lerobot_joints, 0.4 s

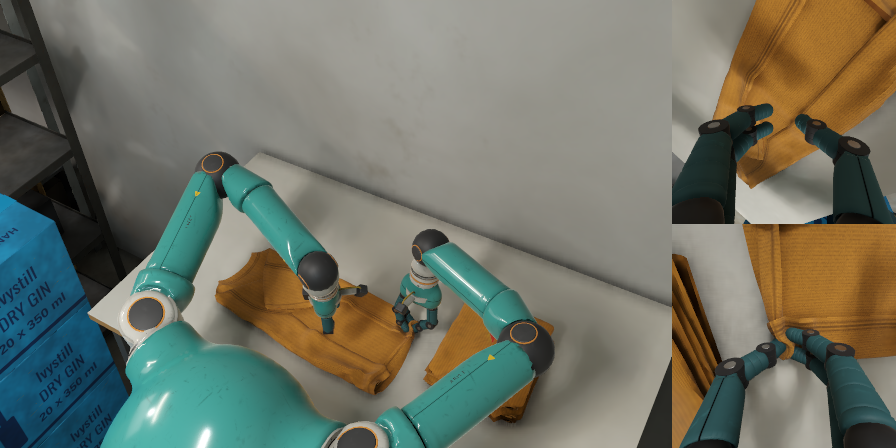R joints 119 51 -83 94 104 -81 -23, 513 -56 27, -9 9 -99, -1 100 9, 0, tips 0 -5 145, 12 10 147, -12 12 145. L joints 131 52 -83 131 -91 94 -37, 405 80 84, 31 18 -94, -76 -55 -35, 24, tips 0 21 146, 12 -20 147, -12 -20 147. Torso joints 352. Camera -362 -589 1327, 55 46 -70, 60 -80 -5
{"right_j1.pos": 119.4, "right_j2.pos": 51.1, "right_j3.pos": -83.3, "right_j4.pos": 93.8, "right_j5.pos": 103.7, "right_j6.pos": -80.6, "right_j7.pos": -23.3, "right_grip.pos": 0, "right_thumb_x.pos": 0.0, "right_thumb_y.pos": -5.5, "right_thumb_z.pos": 144.7, "right_index_x.pos": 11.5, "right_index_y.pos": 9.6, "right_index_z.pos": 147.2, "right_middle_x.pos": -11.5, "right_middle_y.pos": 12.4, "right_middle_z.pos": 145.3, "left_j1.pos": 131.4, "left_j2.pos": 51.7, "left_j3.pos": -83.1, "left_j4.pos": 131.0, "left_j5.pos": -90.6, "left_j6.pos": 94.3, "left_j7.pos": -37.3, "left_grip.pos": 19, "left_thumb_x.pos": 0.0, "left_thumb_y.pos": 21.1, "left_thumb_z.pos": 145.6, "left_index_x.pos": 11.5, "left_index_y.pos": -19.9, "left_index_z.pos": 146.6, "left_middle_x.pos": -11.5, "left_middle_y.pos": -19.6, "left_middle_z.pos": 146.8, "t1.pos": 352.0}

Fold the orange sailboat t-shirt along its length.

{"right_j1.pos": 119.5, "right_j2.pos": 51.0, "right_j3.pos": -83.3, "right_j4.pos": 93.8, "right_j5.pos": 103.7, "right_j6.pos": -80.7, "right_j7.pos": -23.3, "right_grip.pos": 0, "right_thumb_x.pos": 0.0, "right_thumb_y.pos": 21.9, "right_thumb_z.pos": 126.9, "right_index_x.pos": 11.5, "right_index_y.pos": -16.0, "right_index_z.pos": 133.6, "right_middle_x.pos": -11.5, "right_middle_y.pos": -8.0, "right_middle_z.pos": 135.6, "left_j1.pos": 129.9, "left_j2.pos": 55.0, "left_j3.pos": -86.9, "left_j4.pos": 136.8, "left_j5.pos": -104.9, "left_j6.pos": 92.9, "left_j7.pos": -48.5, "left_grip.pos": 19, "left_thumb_x.pos": 0.0, "left_thumb_y.pos": 21.2, "left_thumb_z.pos": 145.9, "left_index_x.pos": 11.5, "left_index_y.pos": -19.6, "left_index_z.pos": 146.7, "left_middle_x.pos": -11.5, "left_middle_y.pos": -19.7, "left_middle_z.pos": 146.8, "t1.pos": 351.9}
